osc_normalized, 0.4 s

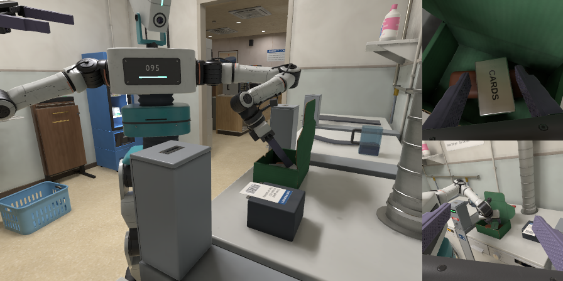R 356 -214 1343, 3 99 -15, 94 -8 -32, 128. L 331 451 922, 13 60 -79, 98 -21 0, 70. Base. Camera 1064 62 1206, -95 16 -26, 17 99 -1

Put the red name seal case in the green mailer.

[0.000, 0.000, 0.000, 0.000, 0.000, 0.000, -1.00, 0.205, -0.177, 0.440, -0.004, 0.008, -0.262, -0.09, 0.000, 0.000, 0.000]
